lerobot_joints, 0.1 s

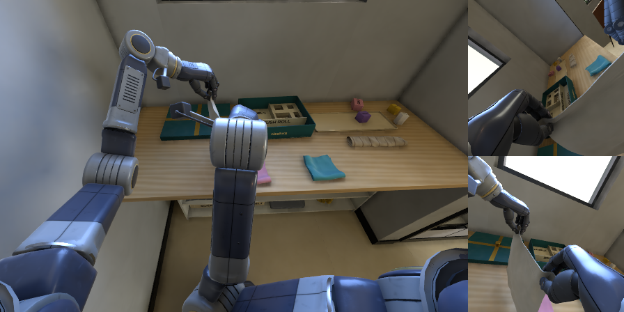R joints -76 57 37 116 -65 -89 20, 466 -14 1106, 41 18 -90, 86 -41 31, 0, tips 16 46 121, 21 57 126, 4 54 124, -12 51 122, -28 53 110. L joints 8 77 -21 51 67 -85 -54, 665 47 1107, 25 -24 -94, -25 92 -31, 0, tips 16 -43 123, 21 -55 126, 4 -53 125, -12 -48 121, -27 -50 109. Torso joints 554. Base. Camera 113 -3 1414, 67 -4 -74, -5 -100 0
{"right_j1.pos": -76.1, "right_j2.pos": 56.7, "right_j3.pos": 36.9, "right_j4.pos": 115.8, "right_j5.pos": -64.8, "right_j6.pos": -89.2, "right_j7.pos": 20.5, "right_grip.pos": 0, "right_thumb_x.pos": 15.9, "right_thumb_y.pos": 45.8, "right_thumb_z.pos": 121.2, "right_index_x.pos": 20.9, "right_index_y.pos": 57.1, "right_index_z.pos": 125.9, "right_middle_x.pos": 3.6, "right_middle_y.pos": 54.4, "right_middle_z.pos": 123.5, "right_ring_x.pos": -12.2, "right_ring_y.pos": 50.9, "right_ring_z.pos": 122.0, "right_little_x.pos": -27.9, "right_little_y.pos": 53.4, "right_little_z.pos": 109.6, "left_j1.pos": 8.4, "left_j2.pos": 76.7, "left_j3.pos": -20.8, "left_j4.pos": 50.8, "left_j5.pos": 66.7, "left_j6.pos": -85.0, "left_j7.pos": -54.1, "left_grip.pos": 0, "left_thumb_x.pos": 15.5, "left_thumb_y.pos": -43.0, "left_thumb_z.pos": 123.3, "left_index_x.pos": 21.1, "left_index_y.pos": -54.8, "left_index_z.pos": 125.6, "left_middle_x.pos": 3.7, "left_middle_y.pos": -52.7, "left_middle_z.pos": 125.0, "left_ring_x.pos": -12.4, "left_ring_y.pos": -48.0, "left_ring_z.pos": 121.5, "left_little_x.pos": -27.4, "left_little_y.pos": -50.0, "left_little_z.pos": 109.2, "t1.pos": 554.3, "forward.pos": 0.0, "left.pos": 0.0, "turn_left.pos": 0.0}

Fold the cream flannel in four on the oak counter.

{"right_j1.pos": -76.1, "right_j2.pos": 56.7, "right_j3.pos": 36.9, "right_j4.pos": 115.8, "right_j5.pos": -64.8, "right_j6.pos": -89.2, "right_j7.pos": 20.5, "right_grip.pos": 0, "right_thumb_x.pos": 17.2, "right_thumb_y.pos": 57.5, "right_thumb_z.pos": 116.0, "right_index_x.pos": 20.5, "right_index_y.pos": 44.3, "right_index_z.pos": 120.5, "right_middle_x.pos": 3.8, "right_middle_y.pos": 52.5, "right_middle_z.pos": 122.7, "right_ring_x.pos": -12.2, "right_ring_y.pos": 50.8, "right_ring_z.pos": 122.0, "right_little_x.pos": -27.7, "right_little_y.pos": 53.9, "right_little_z.pos": 109.6, "left_j1.pos": 8.4, "left_j2.pos": 76.7, "left_j3.pos": -20.8, "left_j4.pos": 50.8, "left_j5.pos": 66.7, "left_j6.pos": -85.0, "left_j7.pos": -54.1, "left_grip.pos": 1, "left_thumb_x.pos": 15.8, "left_thumb_y.pos": -49.4, "left_thumb_z.pos": 121.1, "left_index_x.pos": 20.7, "left_index_y.pos": -48.7, "left_index_z.pos": 123.9, "left_middle_x.pos": 4.3, "left_middle_y.pos": -50.1, "left_middle_z.pos": 124.1, "left_ring_x.pos": -12.4, "left_ring_y.pos": -47.9, "left_ring_z.pos": 121.5, "left_little_x.pos": -27.3, "left_little_y.pos": -49.9, "left_little_z.pos": 109.2, "t1.pos": 554.3, "forward.pos": -0.1, "left.pos": -0.1, "turn_left.pos": 0.0}
